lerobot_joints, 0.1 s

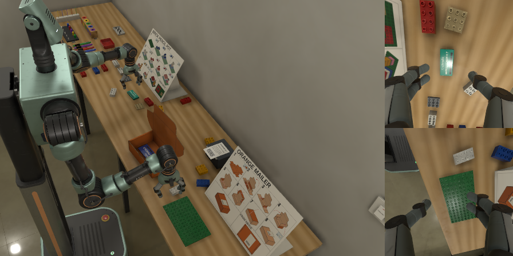R joints 2 5 112 5 -110 2, 430 -257 904, 7 -1 -100, 100 0 7, 68, tips 0 -43 145, 12 42 147, -12 42 147. L joints 17 45 58 43 -83 -6, 445 602 852, 0 0 -100, -96 -27 0, 74, tips 0 47 146, 12 -45 146, -12 -45 147. Torso joints 806. Base. Camera 145 -1114 2158, 28 67 -69, 94 -33 6
{"right_j1.pos": 2.1, "right_j2.pos": 5.1, "right_j3.pos": 111.8, "right_j4.pos": 5.1, "right_j5.pos": -109.6, "right_j6.pos": 2.0, "right_grip.pos": 54, "right_thumb_x.pos": 0.0, "right_thumb_y.pos": -43.5, "right_thumb_z.pos": 145.4, "right_index_x.pos": 11.5, "right_index_y.pos": 42.1, "right_index_z.pos": 146.6, "right_middle_x.pos": -11.5, "right_middle_y.pos": 42.1, "right_middle_z.pos": 146.9, "left_j1.pos": 16.8, "left_j2.pos": 44.9, "left_j3.pos": 57.9, "left_j4.pos": 42.9, "left_j5.pos": -83.2, "left_j6.pos": -6.4, "left_grip.pos": 59, "left_thumb_x.pos": 0.0, "left_thumb_y.pos": 46.6, "left_thumb_z.pos": 145.5, "left_index_x.pos": 11.5, "left_index_y.pos": -44.9, "left_index_z.pos": 146.5, "left_middle_x.pos": -11.5, "left_middle_y.pos": -44.9, "left_middle_z.pos": 146.6, "t1.pos": 806.2, "forward.pos": 0.0, "left.pos": 0.0, "turn_left.pos": 0.0}

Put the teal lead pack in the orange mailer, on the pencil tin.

{"right_j1.pos": 2.3, "right_j2.pos": 5.1, "right_j3.pos": 111.4, "right_j4.pos": 5.1, "right_j5.pos": -109.5, "right_j6.pos": 1.9, "right_grip.pos": 55, "right_thumb_x.pos": 0.0, "right_thumb_y.pos": -43.3, "right_thumb_z.pos": 145.4, "right_index_x.pos": 11.5, "right_index_y.pos": 42.2, "right_index_z.pos": 146.6, "right_middle_x.pos": -11.5, "right_middle_y.pos": 42.5, "right_middle_z.pos": 146.9, "left_j1.pos": 17.2, "left_j2.pos": 44.6, "left_j3.pos": 57.5, "left_j4.pos": 42.6, "left_j5.pos": -83.2, "left_j6.pos": -6.5, "left_grip.pos": 59, "left_thumb_x.pos": 0.0, "left_thumb_y.pos": 46.1, "left_thumb_z.pos": 145.5, "left_index_x.pos": 11.5, "left_index_y.pos": -45.2, "left_index_z.pos": 146.5, "left_middle_x.pos": -11.5, "left_middle_y.pos": -45.3, "left_middle_z.pos": 146.6, "t1.pos": 806.2, "forward.pos": 0.0, "left.pos": 0.0, "turn_left.pos": 0.0}
